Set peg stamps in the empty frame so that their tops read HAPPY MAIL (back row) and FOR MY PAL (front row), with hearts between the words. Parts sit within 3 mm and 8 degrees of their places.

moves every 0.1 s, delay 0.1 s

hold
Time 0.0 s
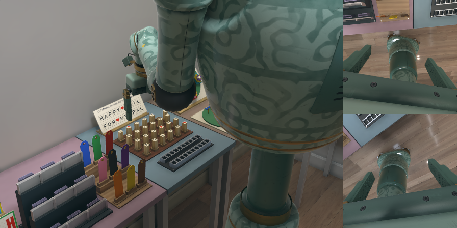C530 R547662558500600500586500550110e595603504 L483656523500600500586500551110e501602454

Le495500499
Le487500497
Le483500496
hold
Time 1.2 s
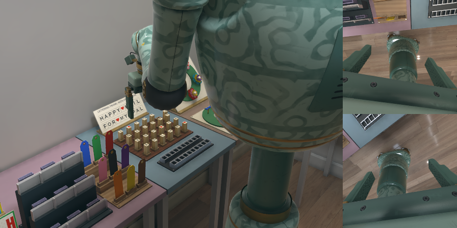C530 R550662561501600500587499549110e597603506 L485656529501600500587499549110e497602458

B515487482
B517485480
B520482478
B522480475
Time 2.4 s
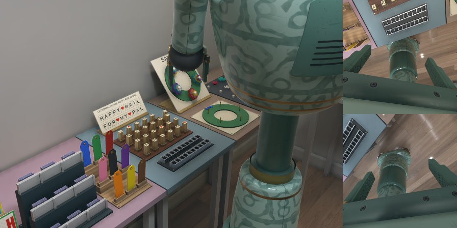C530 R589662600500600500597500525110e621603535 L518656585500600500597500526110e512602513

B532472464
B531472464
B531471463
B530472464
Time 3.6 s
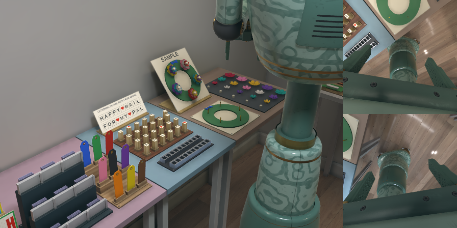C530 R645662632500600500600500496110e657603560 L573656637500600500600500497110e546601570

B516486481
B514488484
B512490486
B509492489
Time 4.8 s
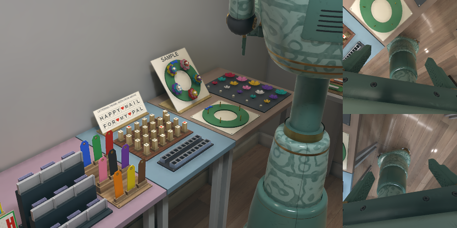C530 R658662636500600500600500490110e665603564 L586656646500600500600500491110e555602581

L492503500499499500500
L479508500499496500500e484501502
L463513502498493500500e471500503
L446516503497489500500e460498504
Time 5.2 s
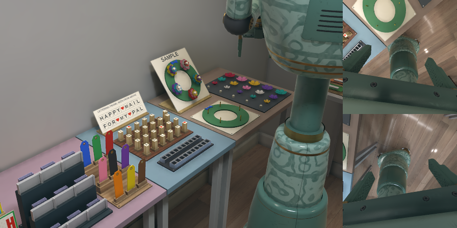C530 R658662636500600500600500490110e665603564 L578659646500600498600500496110e549602582

L432516504497486500500e451495504
L420513504497484501500e444491503
L412506504498481501500e441486502
L409497505500480501500e440480501
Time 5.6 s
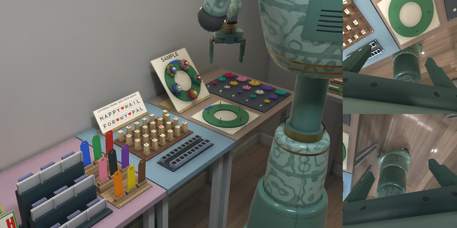C530 R658662636500600500600500490110e665603564 L545665648500600494598501520110e526598583

L410490505501480501500e442475500
L415483506502480501500e448472499
L425478506503481501500e456472498
L438477505503484501500e465474497
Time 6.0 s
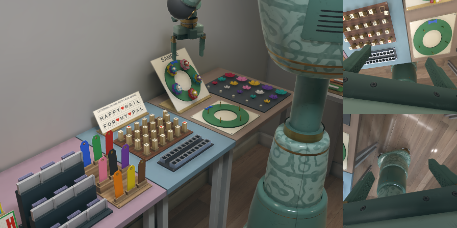C530 R658662636500600500600500490110e665603564 L509658651501600497588501548110e503586582

L453481503503489501500e474479498
L471486502502493501500e484486498
L487493501
L497498500500499500500
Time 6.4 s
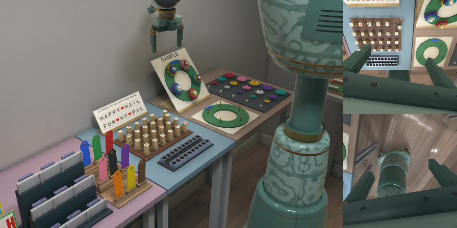C530 R658662636501600500600499490110e665603564 L495652652500600500581500558110e496580582

hold
hold
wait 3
R500503500e500503500 L500503500e499502500
R500508500e500508500 L500507500e498506500
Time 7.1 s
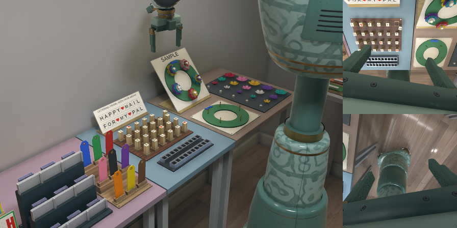C530 R658662636500600500600500490110e665604564 L495652652500600500581500558110e496580582

R500513499e500514500 L500513500e497511500
R500517500e500519500 L500517500e497516500
R500522500e500522500 L500522500e498520500
R501526500e501522500 L501526500e500522501
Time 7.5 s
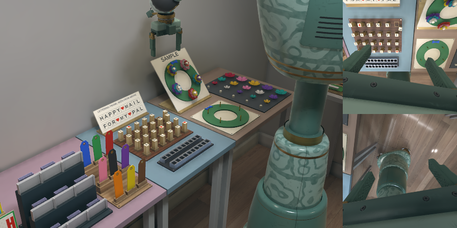C530 R658669636500600500600499490110e665611564 L494659652500600500581500558110e495587582

R501526499e501521500 L501526500e501521501
R500523500e501520500 L500523500e500520500
R500521500e500520500 L500521499e499519500
R500519499e500520500 L500519499e498519499
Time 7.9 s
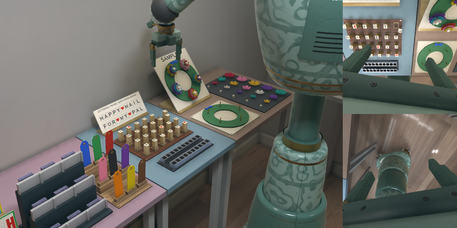C530 R658680636501600500600499490110e666620565 L495670652500600500581500558110e495596583

R499520499e500521500 L500519499e498519499
R500521500e500521500 L500521500e499520500
R500520500e500521500 L500520500e499520500
R500520500e500521500 L500520500e499520500
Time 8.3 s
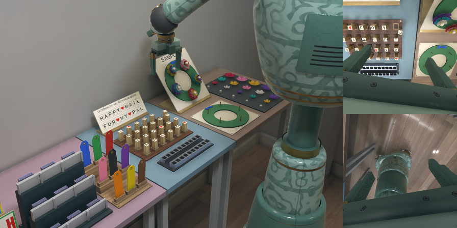C530 R658689636501600500600499490110e666629565 L495679652500600500581500558110e494604583

R500521499e500521500 L500521499e498520500
R500520499e500521500 L500520499e498519500
R500519500e500521500 L500519500e498519500
R500520500e499521500 L500520500e498519500
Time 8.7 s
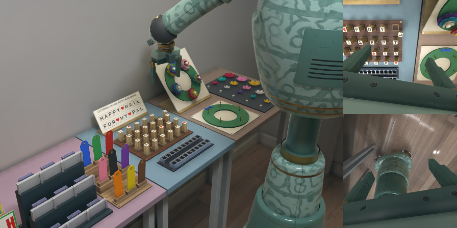C530 R658698636501600500600499490110e666638564 L495688652500600500581500558110e494613583

R500521500e500521500 L500521500e499520500
R500521500e500521500 L500521500e499520500
R501520500e500521500 L500520500e498519500
R500520500e500521500 L500520500e498519500
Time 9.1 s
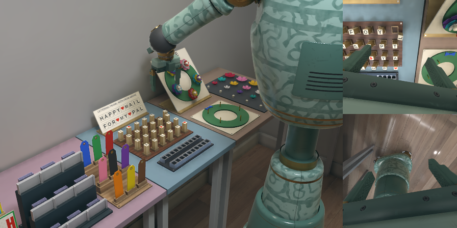C530 R658707636501600500600499490110e666648564 L494697652500600500581500558110e493621583

R500520499e500521500 L500520500e498519500
R500518500e499521499 L500517500e496517500
R500513500e498521499 L500512500e494515499
R500507500e498514500 L500507500e495509499
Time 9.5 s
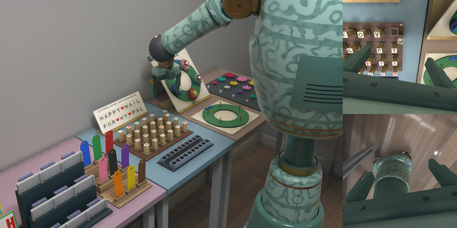C530 R658715636500600500600500490110e665657564 L494705652500600500581500558110e492629583

Le498502500
hold
hold
hold
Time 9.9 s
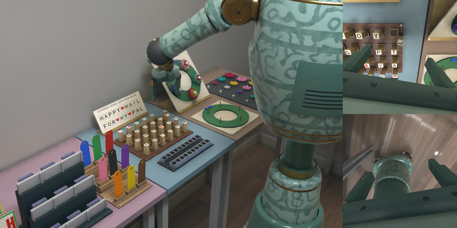C530 R658716636500600500600500490110e665658564 L494706652500600500581500558110e491629583

hold
L500502500500500500460
L500505500500500500460
L500509500501500500460
L500513500501499500460
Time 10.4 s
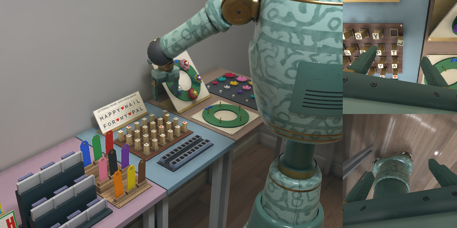C530 R658716636501600500600499490110e665658564 L494708652500600500581500558068e492630583

L500517501500499500467
L500519501
L500521501
L500522500
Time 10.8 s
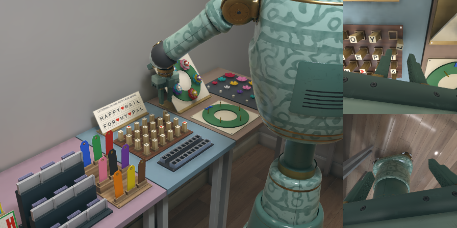C530 R658716636501600500600499490110e665658564 L494715652500600500581500559032e496634586

L501522500
L500520500
L500517500
L500514500
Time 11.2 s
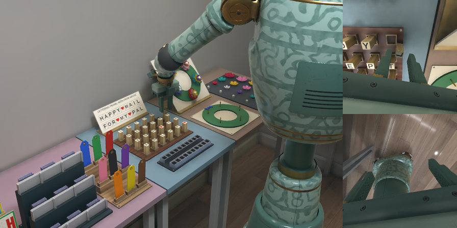C530 R658716636501600500600499490110e665658564 L494725652501600500581500559032e502637589

L500510499
L500506499
L500503500
hold
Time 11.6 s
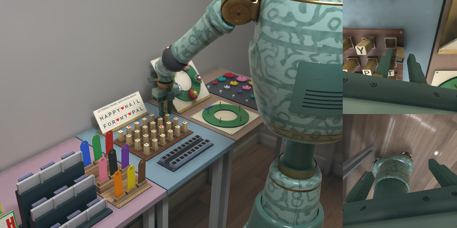C530 R658716636501600500600499490110e665658564 L494728652500600500581500559032e504638590

hold
hold
L500499499500500500468
hold
L500500500
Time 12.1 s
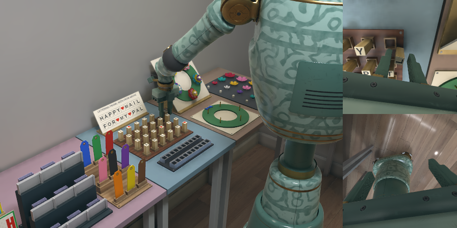C530 R658716636501600500600499490110e665658564 L494729652500600500581500559015e504638590

hold
L500497500
L500492500
L500483500
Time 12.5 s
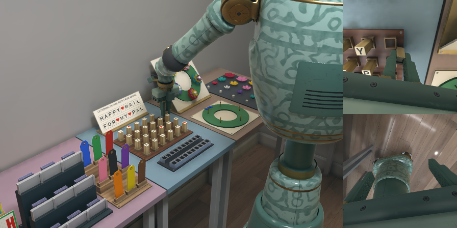C530 R658716636500600500600499490110e665658564 L494728652500600500581500559015e503637590

L500473499
L501470497500502500500
L503473495500505500500
L509481489500512499500
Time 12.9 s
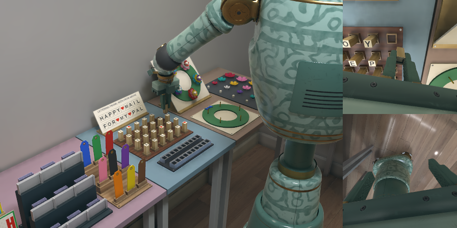C530 R658716636500600500600500490110e665658564 L495717652500600501582500557015e495633584

L515491481500521499500
L522497473500528500500
L528500466499532500500
L531500461499534500500
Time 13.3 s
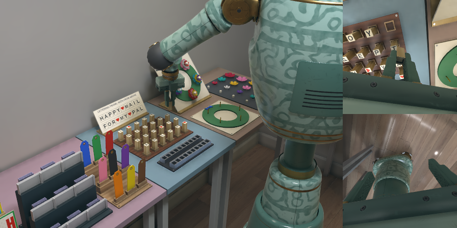C530 R658716636500600500600499490110e665658564 L502713643500600501596500528015e489630575

L532500460500534500500
L532501460500534500500
L532501461499535500500
L530501464499534500500
